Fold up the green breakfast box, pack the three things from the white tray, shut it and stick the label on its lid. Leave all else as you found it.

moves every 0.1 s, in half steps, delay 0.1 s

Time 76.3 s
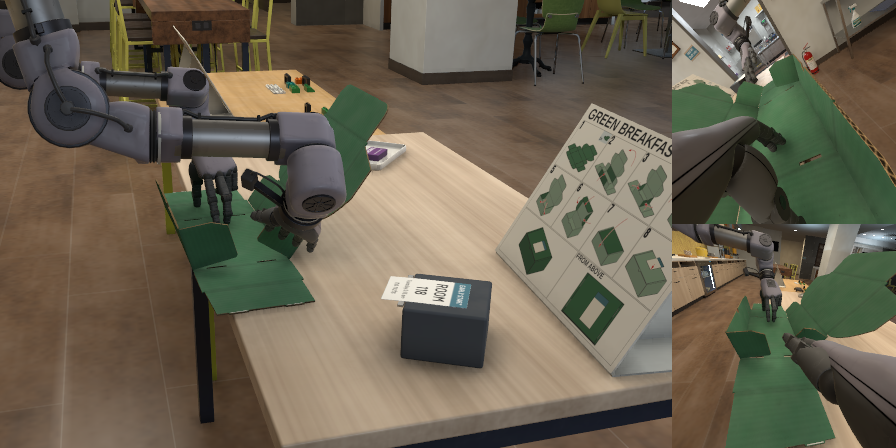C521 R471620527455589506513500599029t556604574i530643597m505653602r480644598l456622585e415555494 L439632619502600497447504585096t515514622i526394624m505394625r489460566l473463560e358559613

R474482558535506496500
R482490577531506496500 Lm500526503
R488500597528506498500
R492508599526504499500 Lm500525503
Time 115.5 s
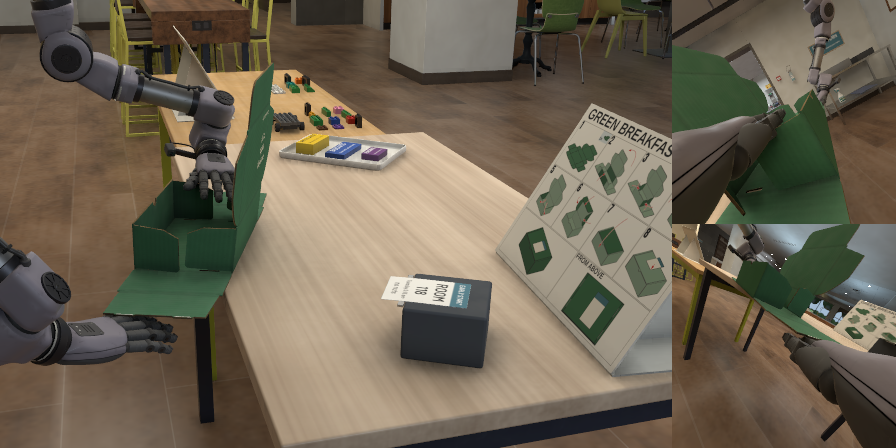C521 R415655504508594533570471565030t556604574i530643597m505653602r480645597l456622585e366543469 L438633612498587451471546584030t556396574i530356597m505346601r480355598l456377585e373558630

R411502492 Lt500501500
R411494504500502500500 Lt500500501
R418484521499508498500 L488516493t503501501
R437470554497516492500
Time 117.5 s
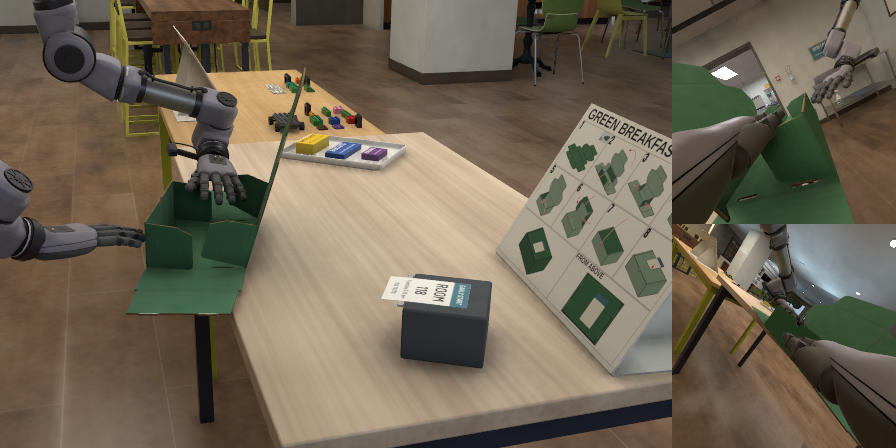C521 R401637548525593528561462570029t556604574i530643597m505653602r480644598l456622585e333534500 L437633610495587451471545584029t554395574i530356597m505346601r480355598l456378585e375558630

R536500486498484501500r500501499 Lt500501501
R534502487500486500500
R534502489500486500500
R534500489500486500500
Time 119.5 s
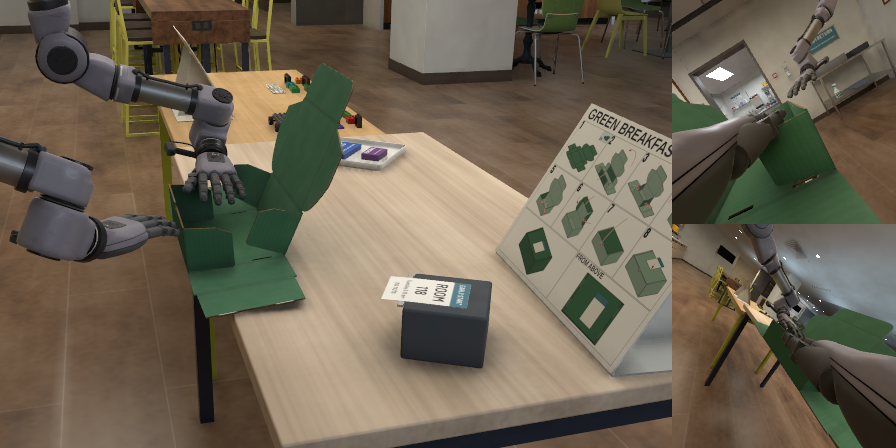C521 R418626536506591541536460584029t556604574i530643597m505653602r480645597l456622585e351540477 L438633611501590456474543586030t556397574i530356597m505346601r480355598l456378585e372559629

R567466532512476518500 L498508508508502487500
R580482548509474518500 L497508507508502487500t500500501
R587488555507474517500 L500508507506502487500
R590488555504476517500 L502508506506502487500
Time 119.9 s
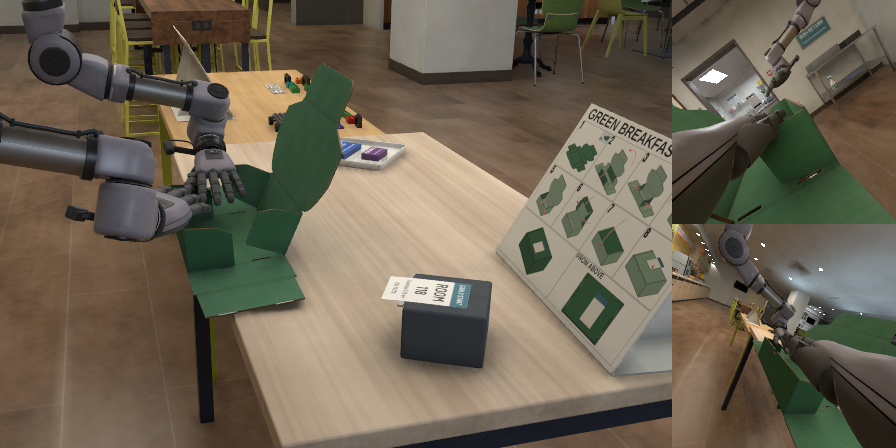C521 R431618542485586548526456586029t556604574i530643597m505653602r480645597l456622585e367548478 L439632612507592461478539589030t556396575i530356597m505346601r480355598l456378585e369559627

R590492548503484515500 L502508506508502487500t502501500
R589496544503490515500 L498510504508502487500
R590500541502496513500 L495510503507500488500t505502500
R589502539501500512500 L496510505507500488500t502501500
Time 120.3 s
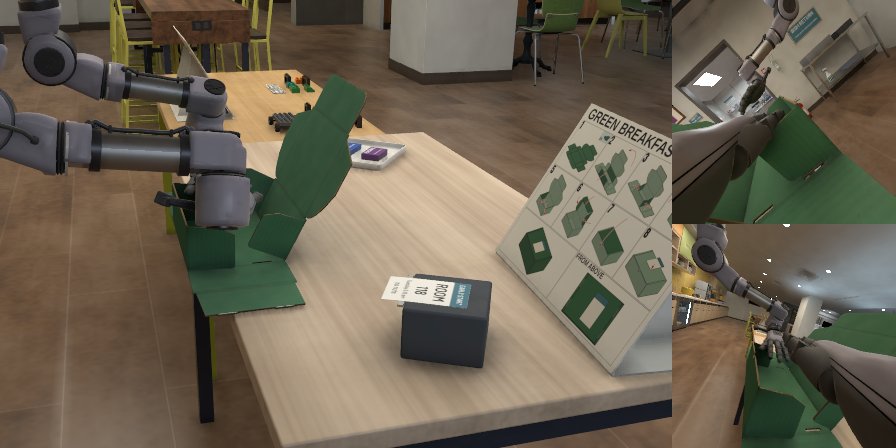C521 R451616552468582548519456588029t556604574i530643597m505653602r480645597l456622585e391557493 L441631613515593466482536592029t554395575i530356597m505346601r480355598l456378585e367559626

R553502522500500507500 L498510504t503501500
R516500506 L495512503501502494500
hold
Lt504502500
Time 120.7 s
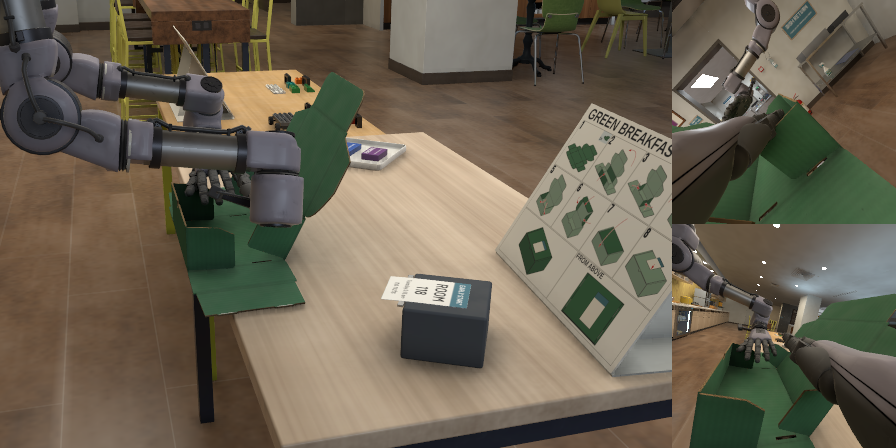C521 R463616558463580548521457588029t556604574i530643597m505653602r480645597l456622585e406558500 L442631614519593469484534593029t554395574i530356597m505346601r480355598l456378585e365559625

hold
hold
L494512502
R497504502 Lt503502501
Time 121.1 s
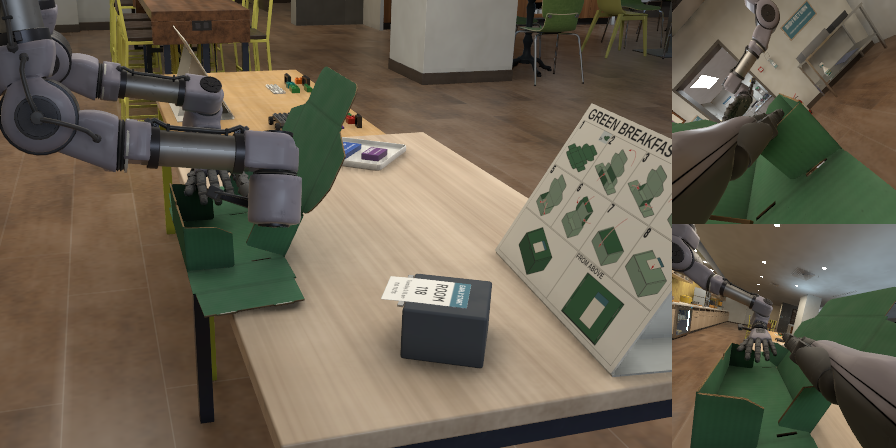C521 R463616558464580548521457588029t556604574i530643597m505653602r480645597l456622585e405558500 L442631613519593469484534593029t554395574i530356597m505346601r480355598l456378585e365559625

Lt504502501
Lt505502501
hold
hold
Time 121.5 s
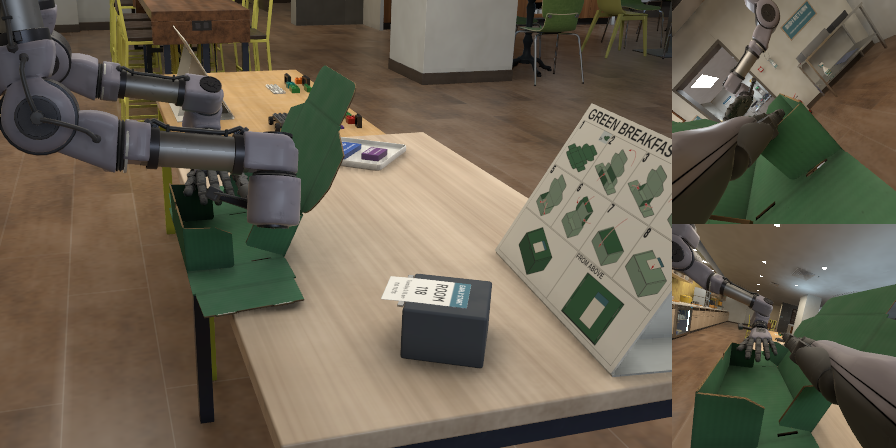C521 R463616558464580548521457588029t556604574i530643597m505653602r480645597l456622585e405558500 L442631613519593469484534593030t555396574i530356597m505346601r480355598l456378585e365559625

hold
L501512504
L504512507501502494500
R500500500 L507512507
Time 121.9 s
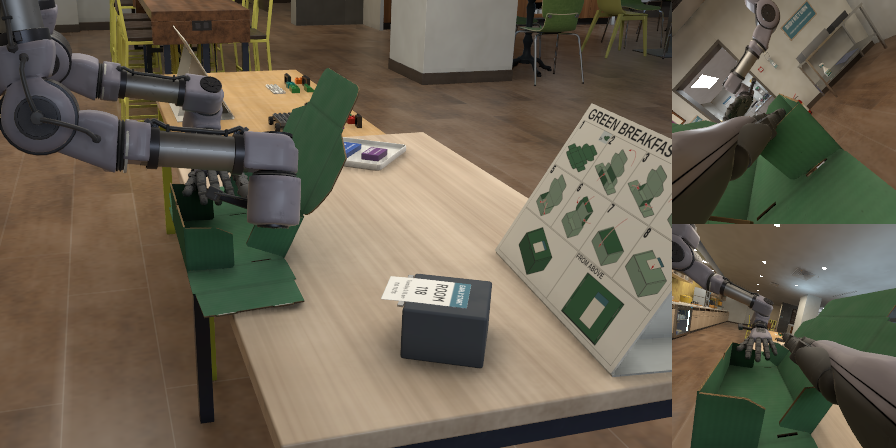C521 R463616558464580548521457588029t556604574i530643597m505653602r480645597l456622585e405558500 L442631614519593469484534593030t556396574i530356597m505346601r480355598l456378585e365559625

L506512506503500493500
L510512508502500492500t502502501
L513512508t501501501
L514512510502502492500t500501501
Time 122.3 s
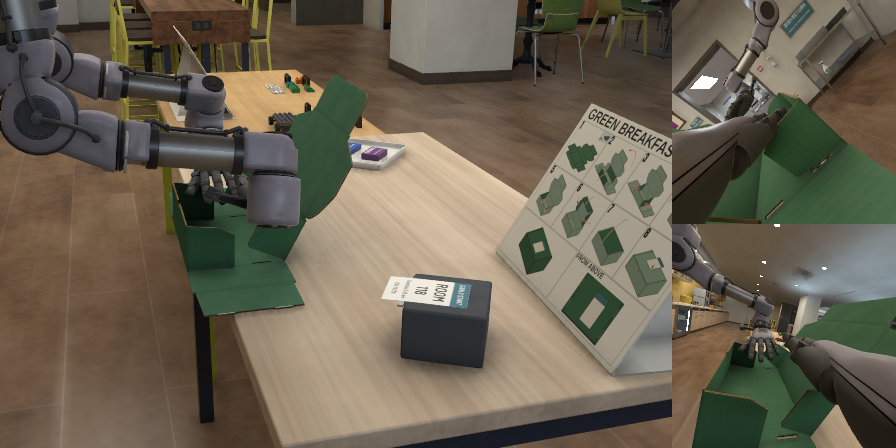C521 R463616558464580548521457588029t556604574i530643597m505653602r480645597l456622585e405558500 L444631614521593470484533593030t558397574i530356597m505346601r480355598l456378585e366559625

L511512509
L504514507t500501501
hold
Lt503502501
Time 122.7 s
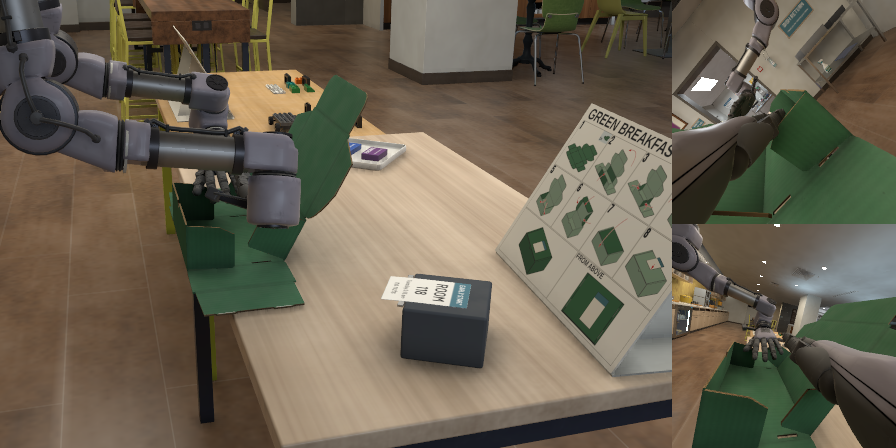C521 R463616558464580548521457588029t556604574i530643597m505653602r480645597l456622585e405558500 L447630614523593471485533593030t556396574i530356597m505346601r480355598l456378585e368559626

hold
R499500503500498500500
R498504508501488502500 Lt504502502
R497508514502476503500
R497508517502470503500 Lt502501502
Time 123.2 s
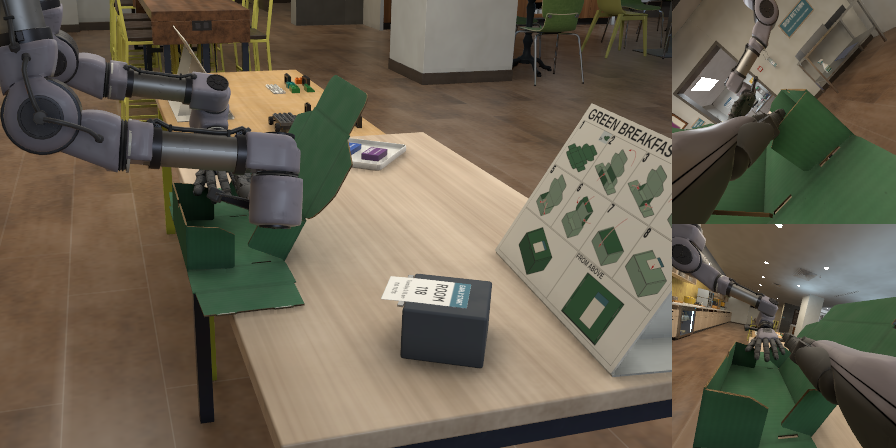C521 R462617558461580546518457589029t556604574i530643597m505653602r480645597l456622585e407558502 L447630614523593471485533593030t556397574i530356597m505346601r480355598l456378585e368559626

R496508515502470503500 Lt499500501
R496508515502472503500
R496512512501478504500 Lt500500501
R497520509499488503500
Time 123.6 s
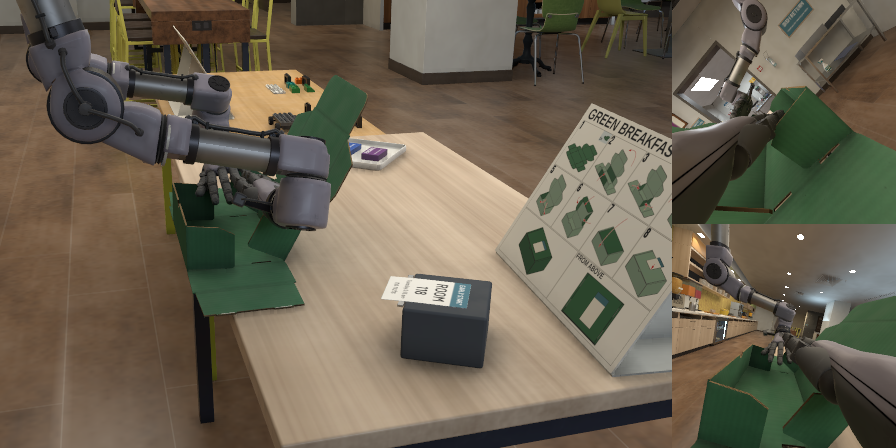C521 R461619561450578538499455589029t556604574i530643597m505653602r480645597l456622585e419556510 L447631615523593471485533593029t554396575i530356597m505346601r480355598l456378585e369559626

R497524507500496500500 Lt506502500
R490522499 Lt507503500
R483516497
R477512494 Lt505502500
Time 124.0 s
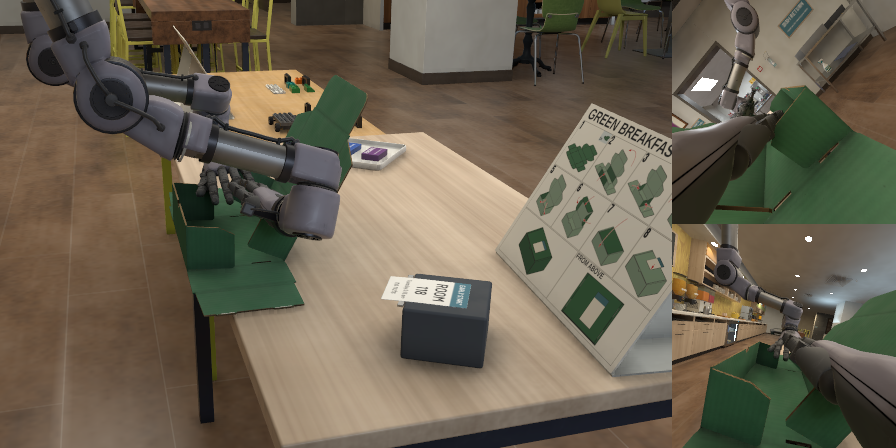C521 R461623562447577536495455589029t556604574i530643597m505653602r480645597l456622585e424554514 L447631615523593471485533593029t554396575i530356597m505346601r480355598l456378585e369559626

R477508494 Lt503501500
R474506493l500501500 Lt506502500
R473506492 Lt505502500
R473508492l500499501
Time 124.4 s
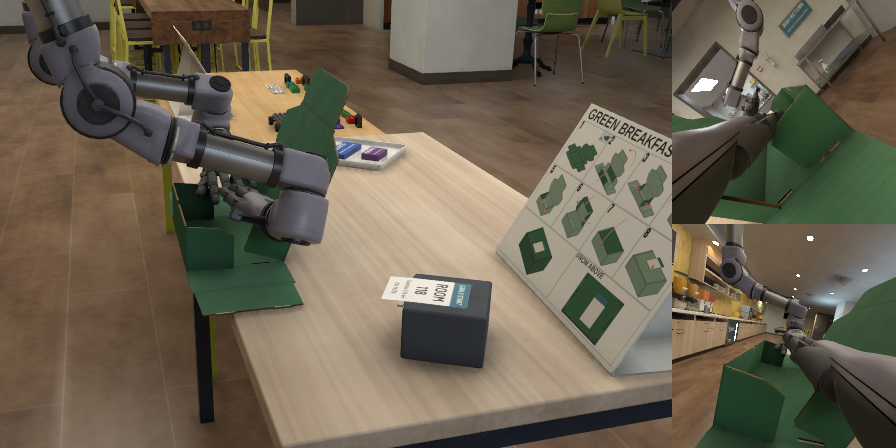C521 R456624561448577536495455589029t556604574i530643597m505653602r480645597l456623584e419555513 L448631615523593471486533593029t553395575i530356597m505346601r480355598l456378585e369559626

R473508492l500499500 Lt506503500
R474508493
R476510492l500500501 Lt507503500
R477512494 L490510499t506502500
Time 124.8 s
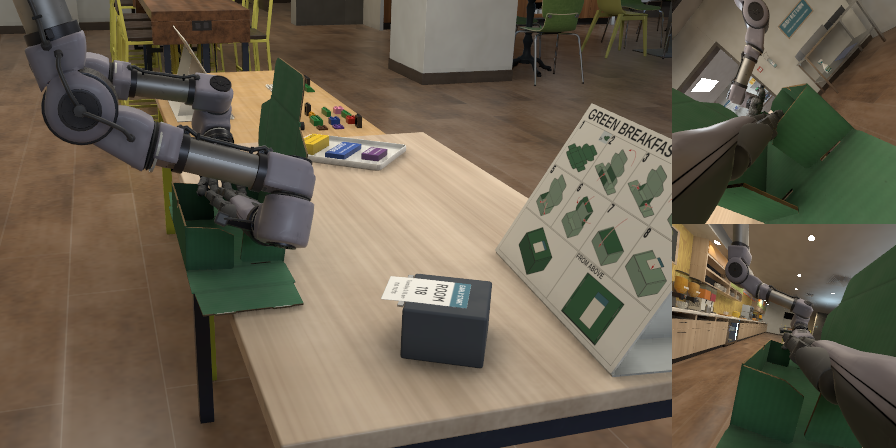C521 R451626560448578536494455589029t556604574i530643597m505653602r480645597l456622585e414557511 L448631615523593470486533593029t553395574i530356597m505346601r480355598l456378585e369559626

R478514496l500499501
R484510498l501498502 Lt506502500
Rl501497503
Rl500502497 Lt506503500
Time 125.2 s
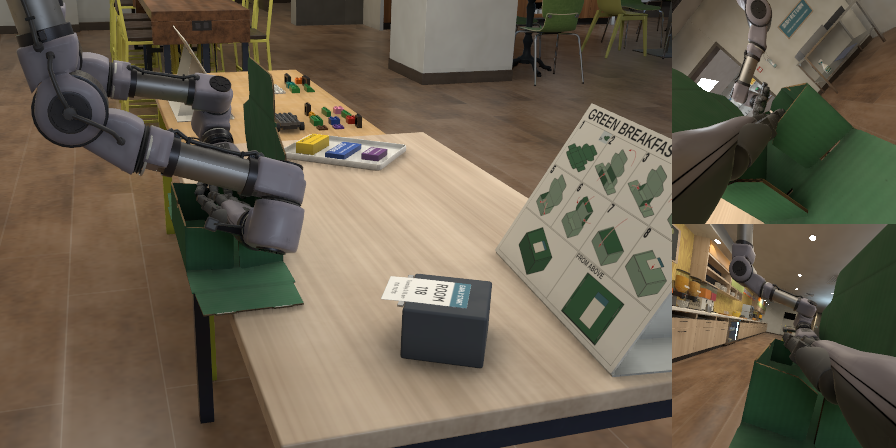C521 R448627559449578536494455589029t556604574i530643597m505653602r480645597l456620588e412558510 L448631615523593470486533593030t557396574i530356597m505346601r480355598l456378585e369559626

Rl499504495
R492508498499500503500l499505494
R494514499502498496500l499503494
R498522501506498487500l499503495
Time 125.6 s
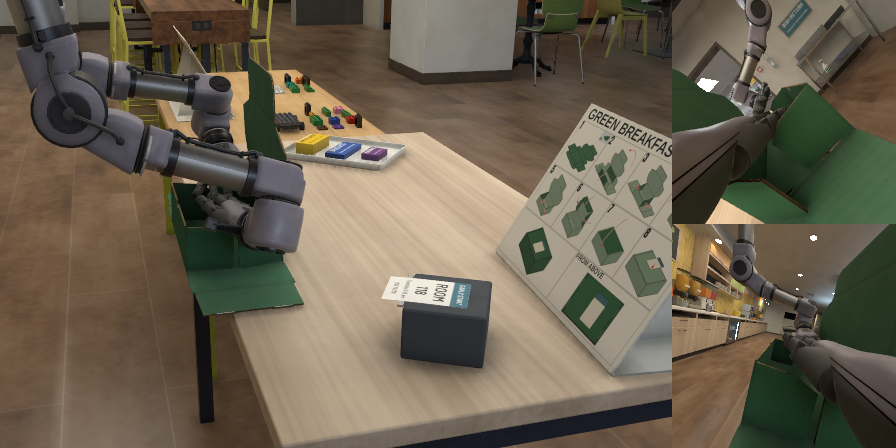C521 R448627559449578536494455589029t556604574i530643597m505653602r480645597l456620588e411558510 L447631615523593470486533593031t559398574i530356597m505346601r480355598l456378585e369559626

R501526502506500484500l500502495 Lt502502500
R499528503504500485500 Lt501501500
R498526501504500488500l500500498 Lt502502500
R497524502504500492500l500501498 Lt507503500
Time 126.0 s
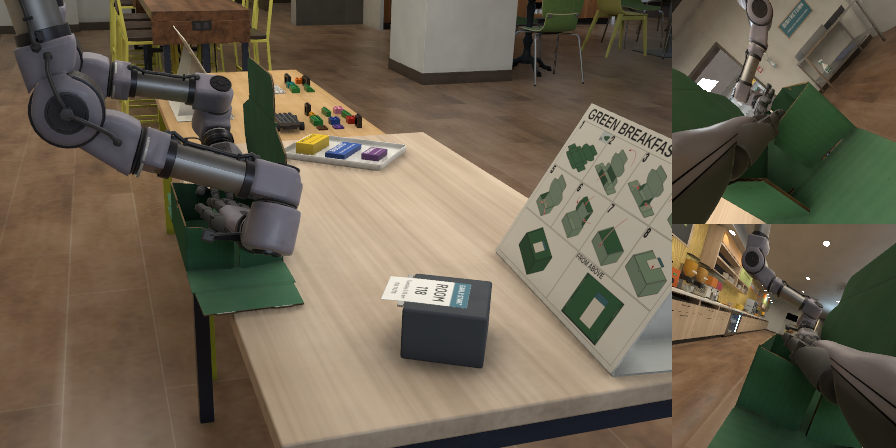C521 R451631559462584540486452587029t556604574i530643597m505653602r480645597l456622584e410558510 L448631615523593470486533593030t555396574i530356597m505346601r480355598l456378585e369559626

R497524502502498496500 Lt509504500
R497524502502498496500 Lt505502501
Rl500500501 Lt508504501
Lt503501501
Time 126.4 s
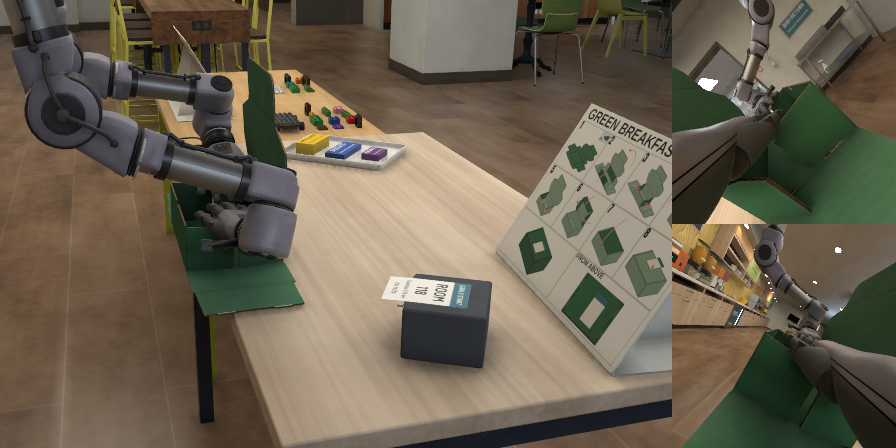C521 R453633560472586543480451585029t556604574i530643597m505653602r480645597l455623582e410558509 L448631615523593470486533593030t555397574i530356597m505346601r480355598l456378585e370559626

Rt499500501l500499502 Lt507503500
hold
Rl500499502 L490506499t505502500
L488490501t507503500
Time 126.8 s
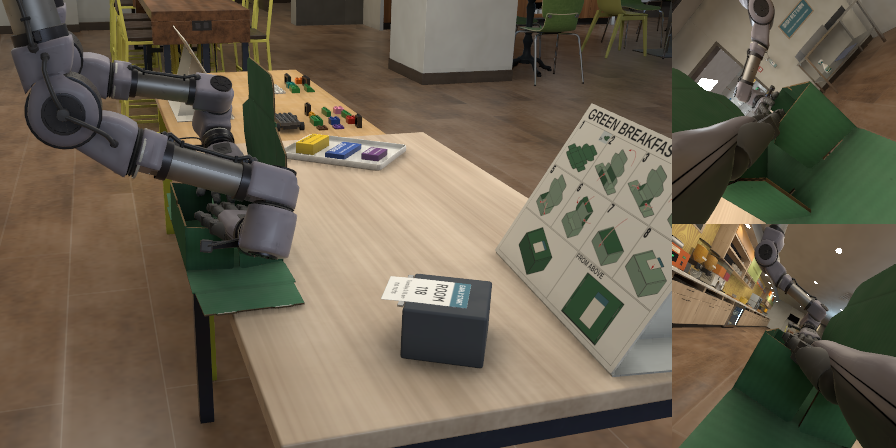C521 R453633560472586543480451585029t557604574i530643597m505653602r480645597l456623584e410558510 L448631615523593470486533593030t556397574i530356597m505346601r480355598l456378585e369559626

Rl500501500 L487472502
Rt498500501l500499501 L481452508
Rt498500501 L471446514499496498500t497498500
Rl500499501 L458468531494484506500
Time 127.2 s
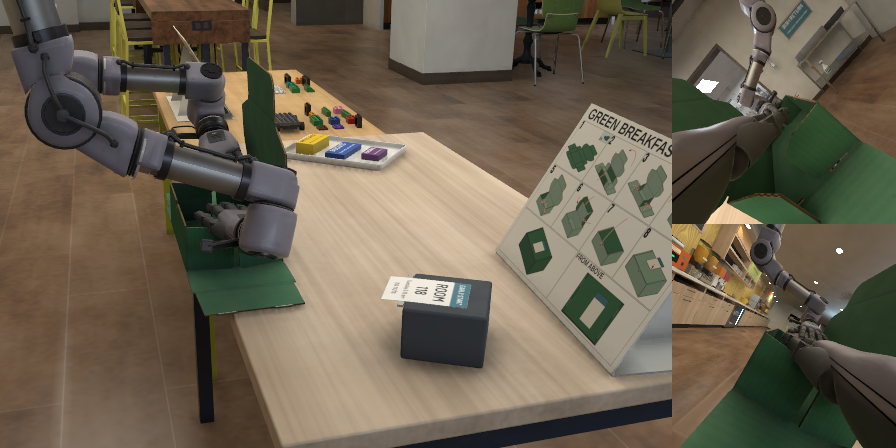C521 R453633560471586543479451585029t556604574i530643597m505653602r480645597l456623585e410558510 L445623616524592471486533593033t562399574i530356597m505346601r480355598l456378585e364559626

Rt498500501l500499501 L451492549490472514500t494497500
Rt499500501 L450504558489468517500
Rt499500501 L450504558489468517500
Rl500499501 L452502558492470517500
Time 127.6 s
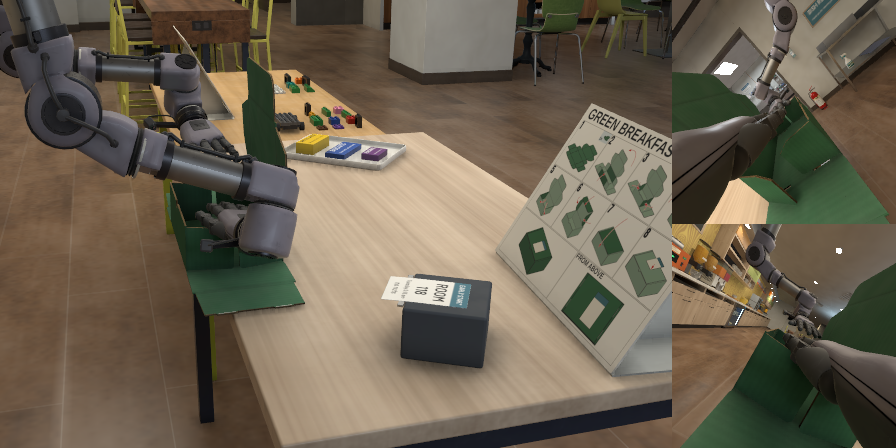C521 R453633560471586542480451585029t555604575i530643597m505653602r480645597l456622585e410558510 L435621626521593469464536586030t556396574i530356597m505346601r480355598l456378585e350557636

L457500562494474521500
L470496563501484526500
Rl500499501 L480492564505492533500
L486490565507496536500
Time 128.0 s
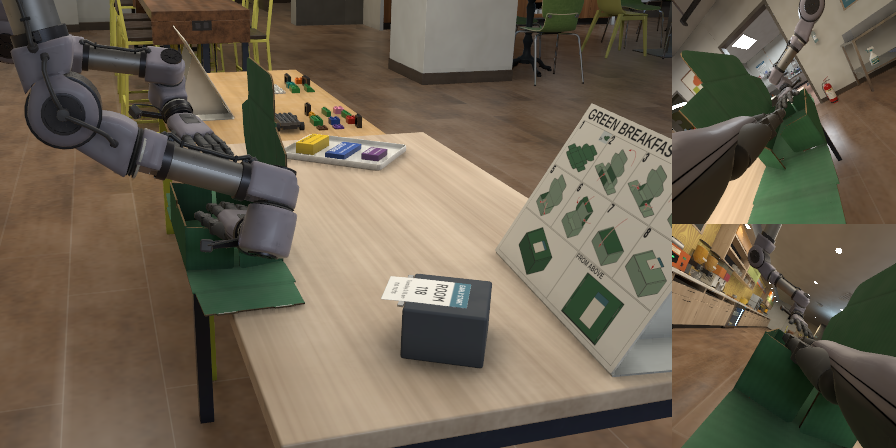C521 R453632560471586542480451585029t556604575i530643597m505653602r480645597l456621586e410558510 L427621640509595470445530578030t556396574i530356597m505346601r480355598l456378585e341552648

L487490567508496538500
L494496559510498537500
L503504551510500537500
L521514534509504535500
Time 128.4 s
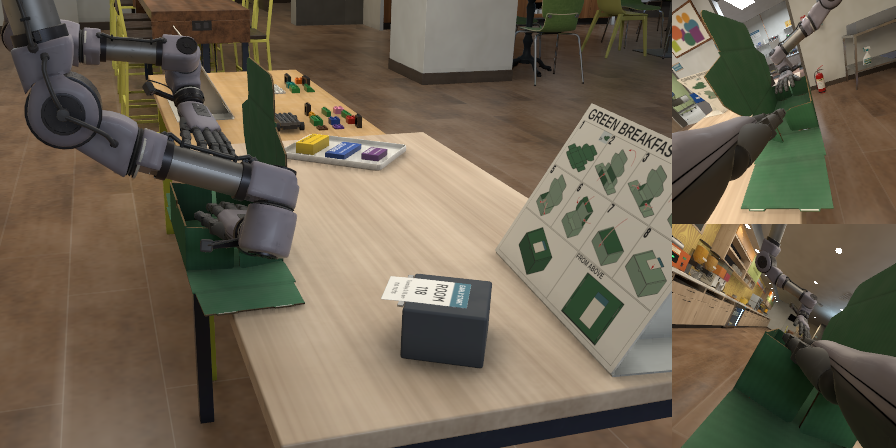C521 R453633560471586542480451585029t556604575i530643597m505653602r480645597l456621586e410558510 L424620653483596476437508577030t556396574i530356597m505346601r480355598l456378585e348550655

L536524522511508534500
Rt498501500 L538528503508510531500
L531528489506508527500
Rl500501500 L518526466503502515500
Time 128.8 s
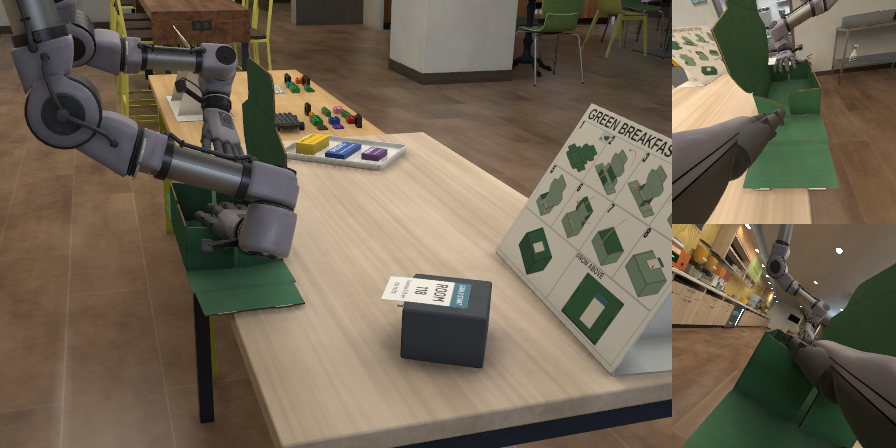C521 R453633560471586542480451585029t556604574i530643597m505653602r480645597l456621586e410558510 L430625657459589483442488580030t556396574i530356597m505346601r480355598l456378585e369554650

Rt499500500 L506522448499496506500
Rt498500501l500501499 L491518439496490501500
L483508439494484499500
Rl500501498 L474502440493484497500
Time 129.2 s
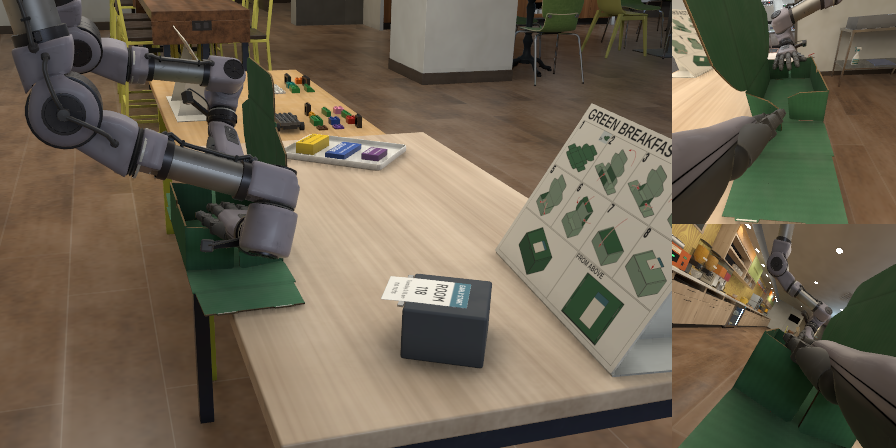C521 R453633560472586542479451585029t555604574i530643597m505653602r480645597l456622585e410558510 L431629646455587480438487578030t556396574i530356597m505346601r480355598l456378585e374556642

Rl500501499 L477496441494488499500
R491520501 L482486440497492499500
Rt501500500l500499501 L487478444
Rl501500500 L491486468
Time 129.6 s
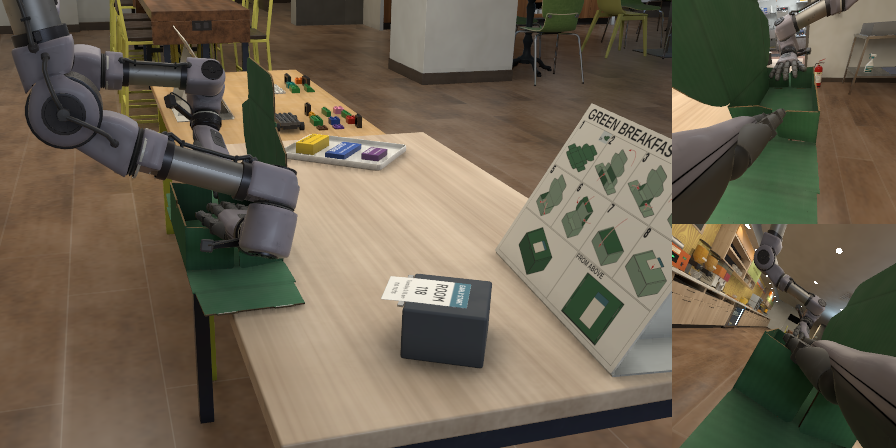C521 R453633560471586543480451585029t554604575i530643597m505653602r480645597l455624584e410558510 L427626632458587474432489572029t556396574i530356597m505347602r480355598l456378585e363558634

L496496491
Rt500500501l500499501 Li500501501
Rt500499501l501498502
Rt498500501l501498502 L499500498498498501500
Rt496501501 L508500480498486501500
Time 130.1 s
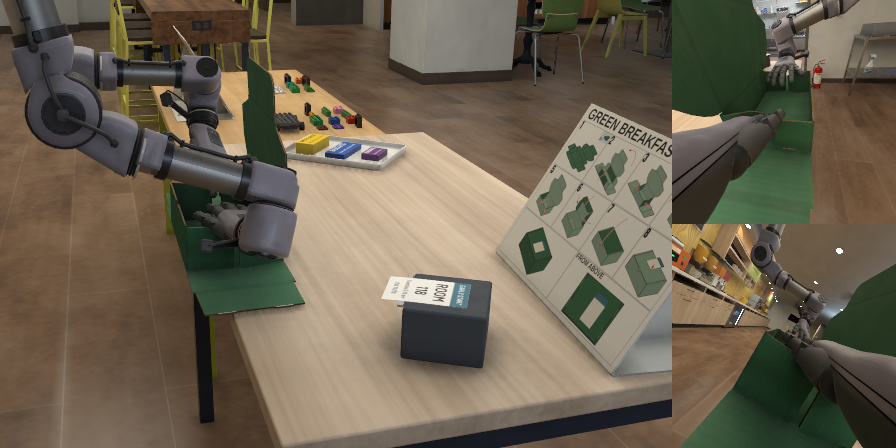C521 R453633560472586543479451585030t558603574i530643597m505653602r480645597l456622585e410558510 L426625629458587474432489573029t556396574i530357597m505347602r480355598l456378585e361559631

Rt498501501l500499502 L517500460498474501500
Rt498500500l500500501 L517498453498474501500
L513496455498478501500
Rt495502500 L511494459498482501500
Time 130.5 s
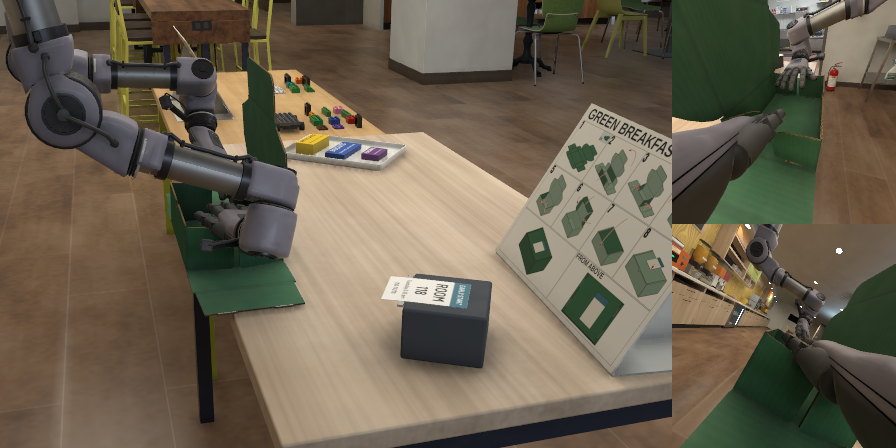C521 R453633560471586543480451585030t558603574i530643597m505653602r480645597l456622586e410558510 L429625622462586466422490562029t556396574i530357597m505347602r480355598l456378585e359559625

Rt496502501 L508494461500486500500
Rt494502501l500501499 L507494464500486500500
Rt498500501 L505494468500488500500r500499498
Rt500499500 L504496481500492500500
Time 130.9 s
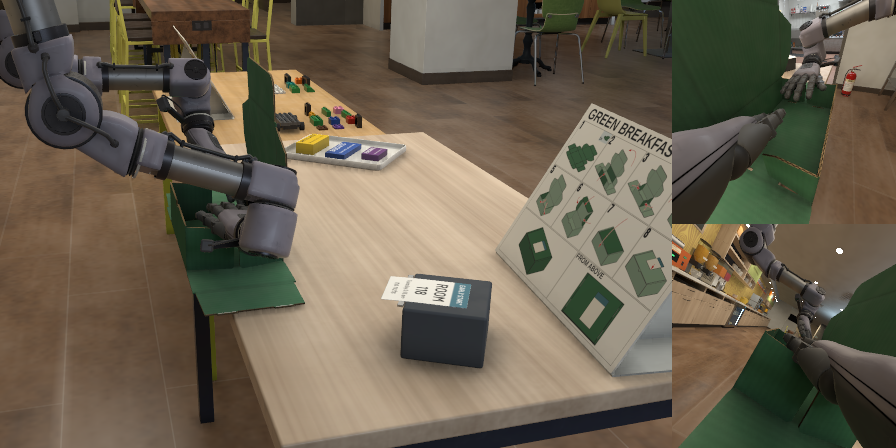C521 R453633560472586543479451585028t553605574i530643597m505653602r480645597l456622586e410558510 L432623613466586461415489551029t556396574i530357597m505346602r480356599l456378585e357559616

Rt503498500
Rl500499501
Rt503499500
Rt504499500
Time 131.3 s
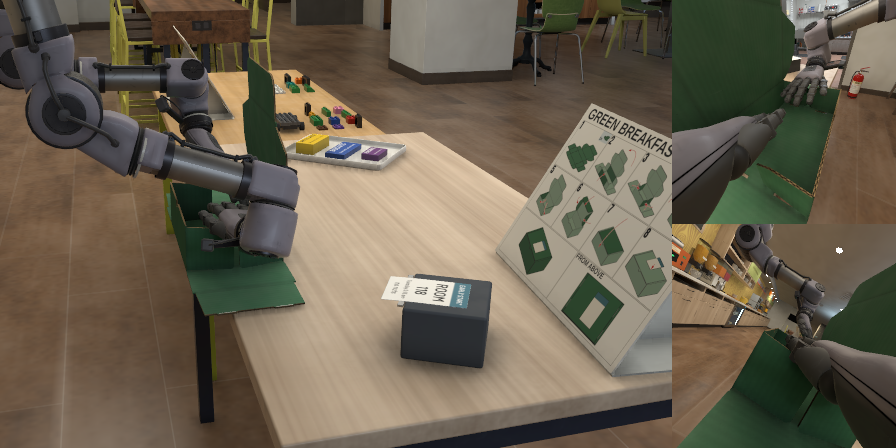C521 R453632560472586542480451585028t551605574i530643597m505653602r480645597l456623585e410558510 L433623610467586460413489548029t556396574i530357597m505346602r480356598l456378585e357559613

Rl500500499
hold
Rl500499500
Rt503499501l501498501 Lr500499500
